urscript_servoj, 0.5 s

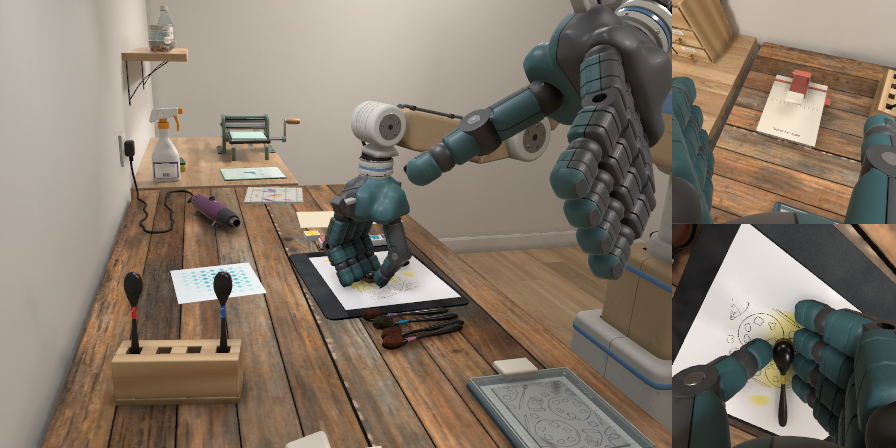R joints 44 -6 61 0 -101 68, 606 -82 32, 1 -1 -100, 62 -79 1, 20, tips 0 -25 180, 43 20 184, 14 20 184, -14 20 184, -43 20 184. L joints 28 43 111 22 -88 122, 659 433 320, 74 23 -63, 29 -96 -1, 156, tips 0 97 180, 43 -93 183, 14 -93 183, -14 -93 183, -43 -93 183. Torso joints 525. Camera 904 857 433, -23 -92 -30, -97 23 3
servoj([0.7684, -0.1016, 1.0644, -0.0080, -1.7639, 1.1793]) # right
rq_move(223) # right
set_thumb([0.000, -0.025, 0.180]) # right
set_index([0.043, 0.020, 0.184]) # right
set_middle([0.014, 0.020, 0.184]) # right
set_ring([-0.014, 0.020, 0.184]) # right
set_little([-0.043, 0.020, 0.184]) # right
servoj([0.4872, 0.7548, 1.9321, 0.3780, -1.5317, 2.1344]) # left
rq_move(0) # left
set_thumb([0.000, 0.097, 0.180]) # left
set_index([0.043, -0.093, 0.183]) # left
set_middle([0.014, -0.093, 0.183]) # left
set_ring([-0.014, -0.093, 0.183]) # left
set_little([-0.043, -0.093, 0.183]) # left
set_torso([0.525])

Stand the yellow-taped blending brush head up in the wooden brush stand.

servoj([0.7722, -0.1005, 1.0723, -0.0064, -1.7752, 1.1799]) # right
rq_move(253) # right
set_thumb([0.000, -0.024, 0.180]) # right
set_index([0.043, 0.010, 0.183]) # right
set_middle([0.014, 0.010, 0.183]) # right
set_ring([-0.014, 0.019, 0.183]) # right
set_little([-0.043, 0.010, 0.183]) # right
